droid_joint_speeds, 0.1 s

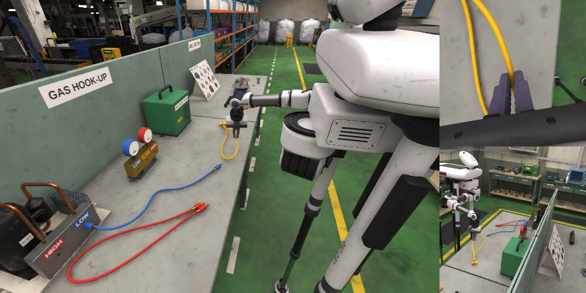R joints 110 96 -98 102 -97 77 -108, 507 -481 70, 4 -20 -98, -98 -20 0, 7. Torso joints 678. Base. Camera 346 481 637, 21 -81 -55, -97 -25 -2

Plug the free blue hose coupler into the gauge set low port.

[0.00, 0.00, 0.00, 0.00, 0.00, 0.00, 0.00, 1.00, 0.000, 0.000, 0.000, 0.00]
